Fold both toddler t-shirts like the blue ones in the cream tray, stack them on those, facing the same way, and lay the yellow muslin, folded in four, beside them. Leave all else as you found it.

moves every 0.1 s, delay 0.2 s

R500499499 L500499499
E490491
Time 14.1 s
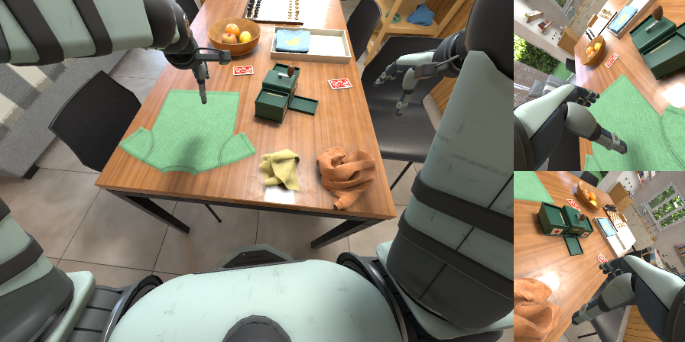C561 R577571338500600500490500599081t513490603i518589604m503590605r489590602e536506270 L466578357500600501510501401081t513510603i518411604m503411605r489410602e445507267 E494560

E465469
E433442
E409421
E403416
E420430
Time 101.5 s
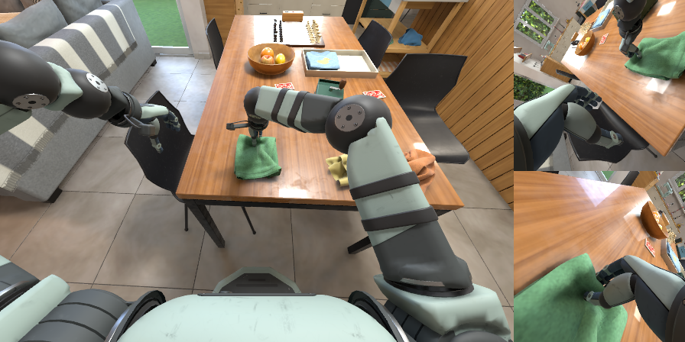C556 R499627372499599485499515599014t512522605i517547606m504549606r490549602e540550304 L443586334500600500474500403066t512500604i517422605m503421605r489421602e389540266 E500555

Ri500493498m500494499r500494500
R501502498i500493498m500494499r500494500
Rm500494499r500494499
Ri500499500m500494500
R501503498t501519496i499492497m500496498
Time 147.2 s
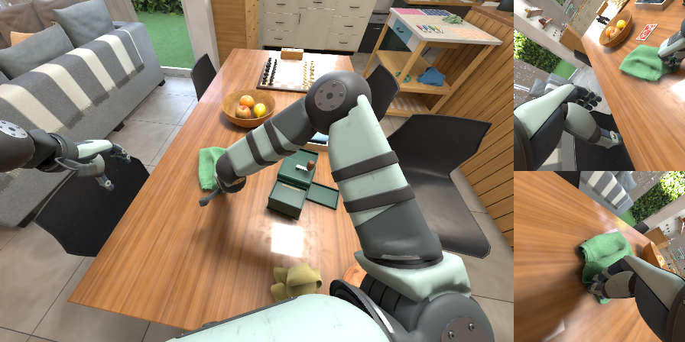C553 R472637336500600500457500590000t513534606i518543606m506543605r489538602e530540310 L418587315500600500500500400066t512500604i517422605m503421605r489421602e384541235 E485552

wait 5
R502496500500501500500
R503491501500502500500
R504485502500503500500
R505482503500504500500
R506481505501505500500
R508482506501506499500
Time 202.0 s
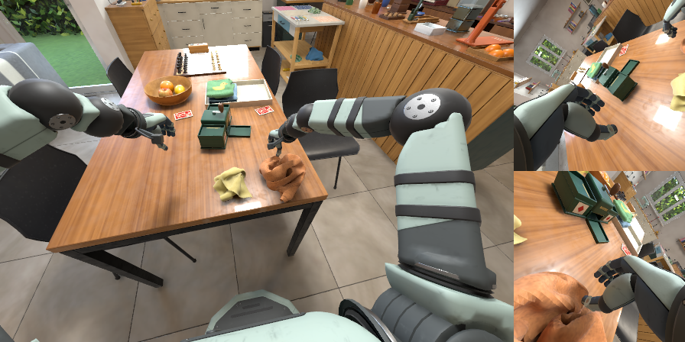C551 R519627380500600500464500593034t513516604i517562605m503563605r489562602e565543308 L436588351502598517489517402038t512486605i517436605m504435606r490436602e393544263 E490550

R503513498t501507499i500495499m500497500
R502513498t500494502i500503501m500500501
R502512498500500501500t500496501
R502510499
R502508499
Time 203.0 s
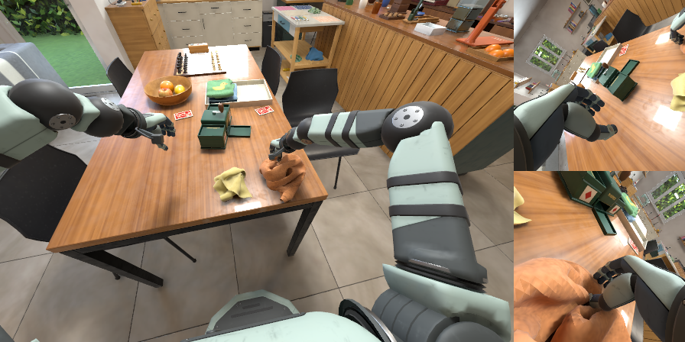C551 R521637380500600500465500594030t513518605i517561605m503561606r489561602e566549310 L436588351502598517489517402038t512486605i517436605m504435606r490436602e393544263 E490550

R500501499
R501502499
R501502499
R501502499
R500502499t499499500
hold
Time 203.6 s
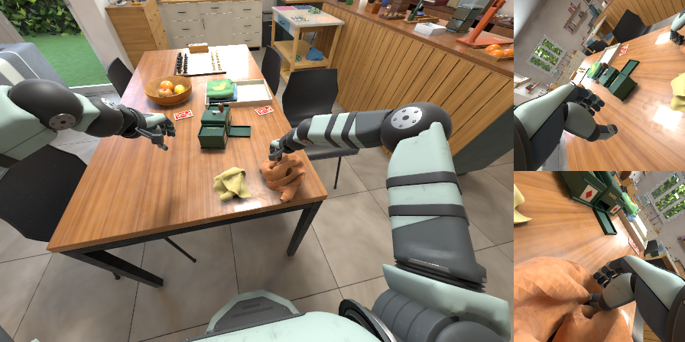C551 R521638380500600500465500594030t513518605i517561605m503561606r489561602e566550311 L436588351502598517489517402038t512486605i517436605m504435606r490436602e393544263 E490550

R501502499
R501503499
hold
R501502499
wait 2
Rt500503500i500496500m500496500r500496500
Rt500505500i500495500m500494500r500495500
R501502498i500495500r500495500
Rt500504500i500495500m500494500r500495500
R501502499t500504500i500495500m500494500r500495500
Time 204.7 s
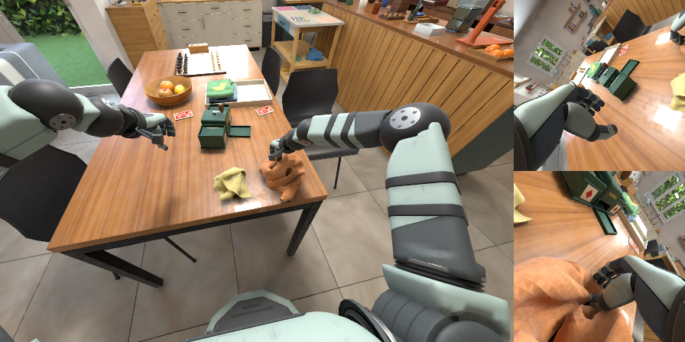C551 R521638380500600500465500594024t513520604i517557605m503557606r489557602e566550311 L436588351502598517489517402038t512486605i517436605m504435606r490436602e393544264 E490550

Rt500504500i500495500m500494500r500495500
Rt500505500i500494500m500494500r500495500
Rt500505500i500494500m500494500r500495500
Rt500505500i500494500m500494500r500495500
Rt500506500i500494500m500494500r500495500
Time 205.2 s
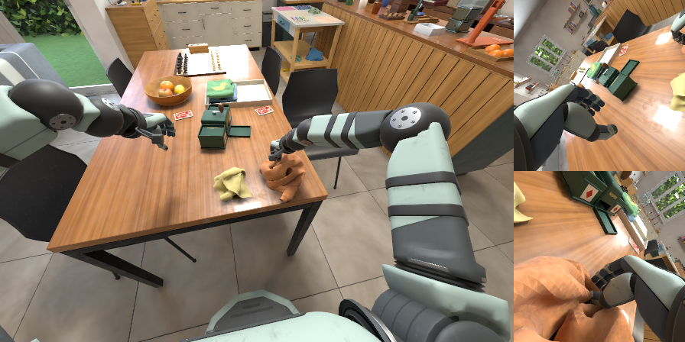C551 R521638380500600500465500594013t512524605i517550606m503549606r489550602e566550311 L436588351502598517489517402038t512486605i517436605m504435606r490436602e393544264 E490550

Rt500506499i500494499m500494499r500495500
Rt500507499i500493498m500494499r500494500
Rt500505499m500497499r500494500
Rt502516495i499491497m500496498r500495500
Rt504530487i498484493m501493495
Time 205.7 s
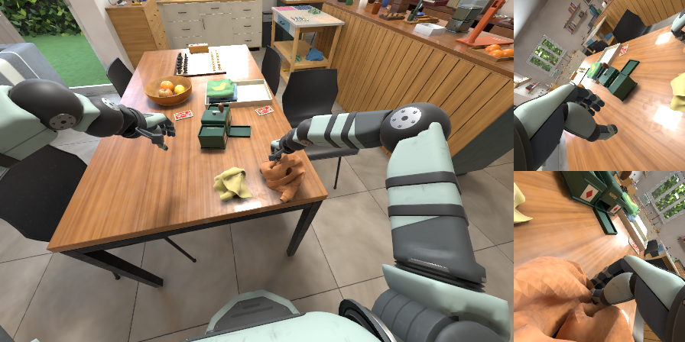C551 R521638380500600500465500594002t512527605i518543605m503541606r489543603e566550311 L436588351502598517489517402038t512486605i517436605m504435606r490436602e393544264 E490550

Rt506538478i498478488m501489493
hold
R501502498
hold
R501503498t506536479
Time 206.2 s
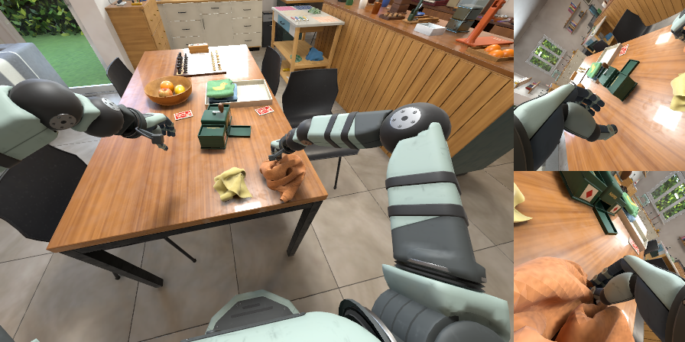C551 R521638380500600500465500594000t512530604i518542605m504541605r489539603e566550311 L436588351502598517489517402038t512486605i517436605m504435606r490436602e393544263 E490550

R501503497
R502502497m500487493
hold
R502503497
Ri497478488
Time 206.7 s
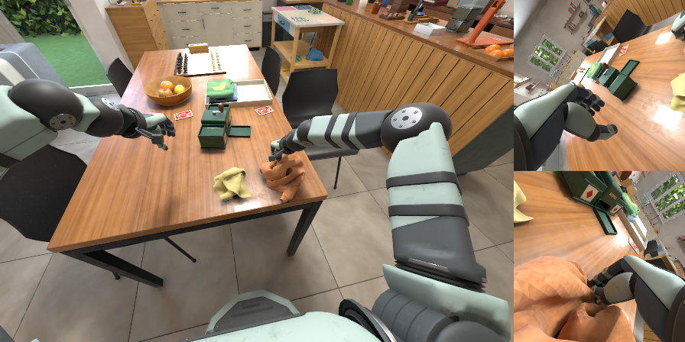C551 R521638380499600500465499594000t512531604i518542605m504542606r489539602e567550311 L436588351502598517489517402038t512486605i517436605m504435606r490436602e393544263 E490550

hold
hold
Rt506536479i497478488
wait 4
R501495499
R501490498
R501482498
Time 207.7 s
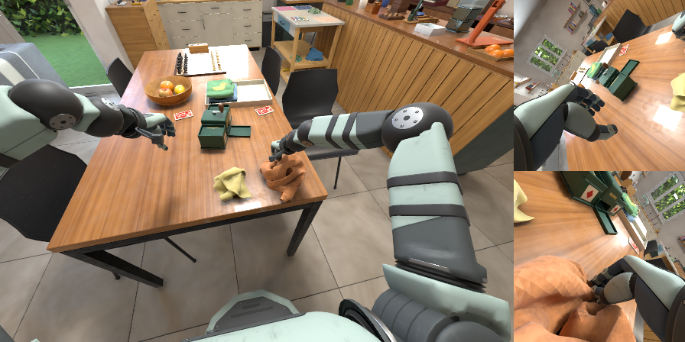C551 R521638379500600500465499594000t512531604i518542605m504542606r489539602e567549310 L436588351502598517489517402038t512486605i517436605m504435606r490436602e393544263 E490550

R501476498500500499500
R500473497
R500473497500499500500
R501474497
R501474496501499501500
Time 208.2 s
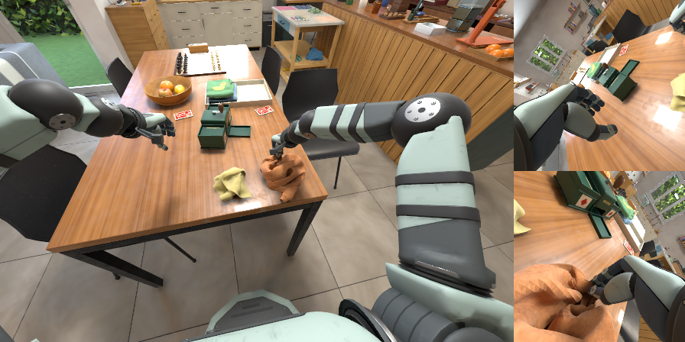C551 R521627378500600500465500594000t512531604i518542605m504542606r489539602e568542307 L436588351502598517489517402038t512486605i517436605m504435606r490436602e393544263 E490550

R500474495502499501500
R501475494503500501500
R500474494504500501500
R500474493505499502500
R500474492506499502500
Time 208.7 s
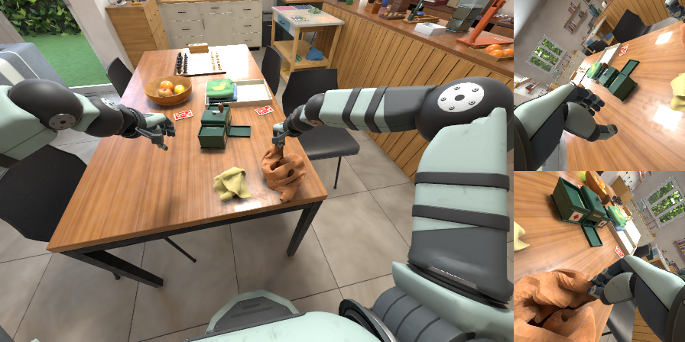C551 R521612376498600504464495593000t512531604i518542605m504542606r489539602e571535301 L436588351502598517489517402038t512486605i517436605m504435606r490436602e393544263 E490550

R500476492506499502500
R500477492506499503500e513495490
R500479492506499503500
R501483494505499502500m501486492
R500488495504499501500t506536479
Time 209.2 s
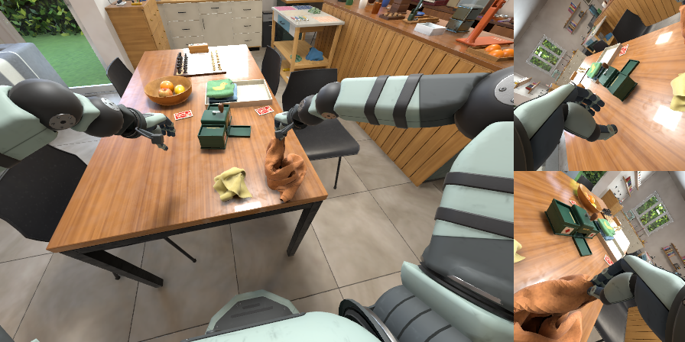C551 R521600373494599515462483591000t512531604i518542605m504542606r489539602e578530295 L436588351502599517489517402038t512486605i517436605m504435606r490436602e393544263 E490550

L500500499
R500498498
hold
hold
hold
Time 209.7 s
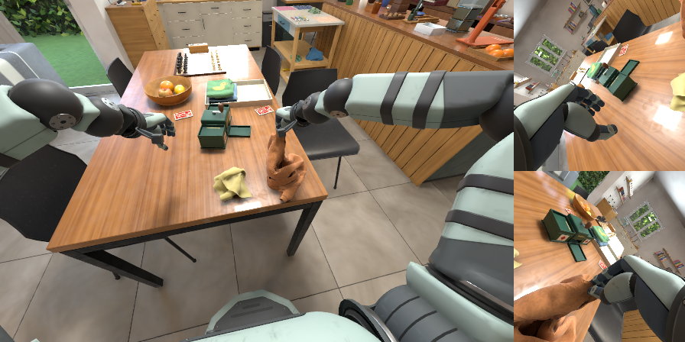C551 R521597372493598519462480590000t512531604i518542605m503541606r489539602e579528293 L436588351502598517489517402038t512486605i517436605m504435606r490436602e393544263 E490550

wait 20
R501491498502500501500
R501482496504499502500
R501472494505499503500
R502465494506499503500
R502462493507498503500
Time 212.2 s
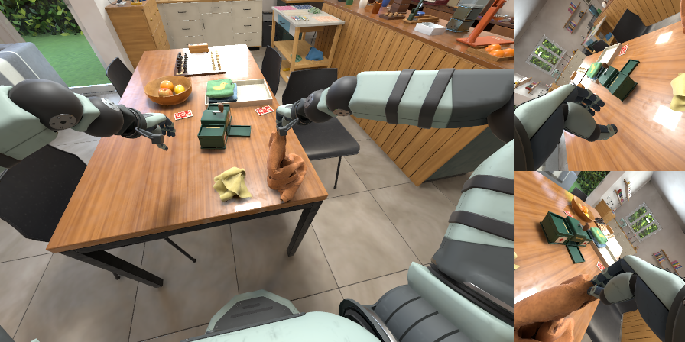C551 R521590371490597523462475589000t512531604i518542605m503541606r489539602e582527290 L436588351502599517489517402038t512486605i517436605m504435606r490436602e393544263 E490550

R502463493507498503500
R502463494507498503500
R502463494506498503500t506536479
R502462493506498503500e511498489
R502463493507498503500e510499489
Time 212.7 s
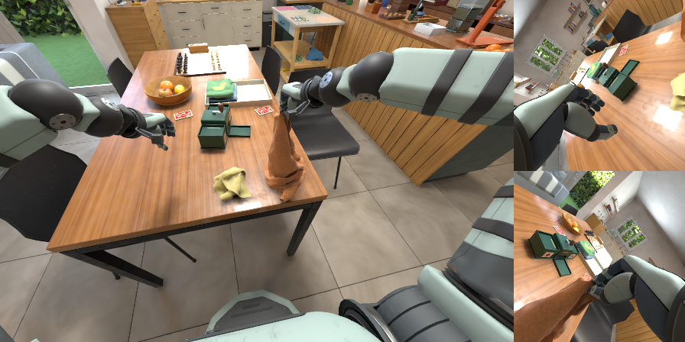C551 R521570369484593534460462584000t512531604i518541605m503542606r489539602e588523281 L436588351502599517489517402038t512486605i517436605m504435606r490436602e393544263 E490550

R502466494507498503500
R501470494506498503500
R501476495504499503500
R501483497503499502500
R500490498
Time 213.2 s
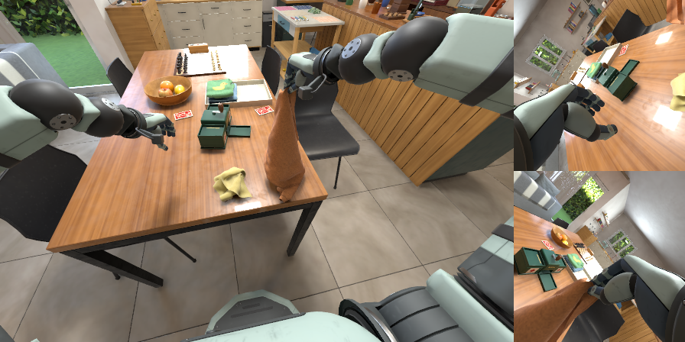C551 R522554366478588543460452578000t512532604i518541605m503542606r489539602e592522275 L436588351502598517489517402038t512486605i517436605m504435606r490436602e393544263 E490550

hold
hold
hold
hold
hold
